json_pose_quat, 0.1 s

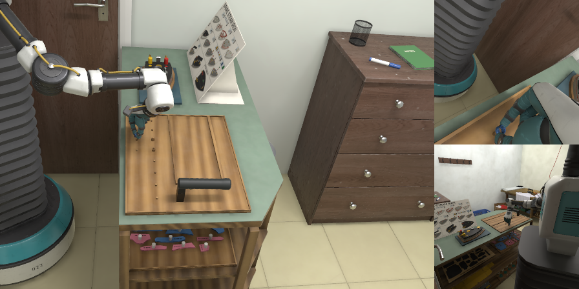R 321 -523 35, -1 0 -100, 6 100 -1, 1, tips 15 35 124, 16 59 126, 6 44 65, -10 41 58, -22 41 53. Base. Camera -380 -1543 979, 58 54 -61, 74 -66 13
{"arm": {"position": [0.321, -0.523, 0.035], "rotation": [0.002, -0.028, -1.000, 0.002], "gripper": 0.001, "thumb": [0.015, 0.035, 0.124], "index": [0.016, 0.059, 0.126], "middle": [0.006, 0.044, 0.065], "ring": [-0.010, 0.041, 0.058], "little": [-0.022, 0.041, 0.053]}, "base": [0.000, 0.000, 0.000]}

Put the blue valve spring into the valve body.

{"arm": {"position": [0.321, -0.524, 0.070], "rotation": [0.003, -0.028, -1.000, -0.002], "gripper": 0.000, "thumb": [0.016, 0.043, 0.122], "index": [0.017, 0.051, 0.123], "ring": [-0.010, 0.041, 0.057], "little": [-0.021, 0.040, 0.054]}}
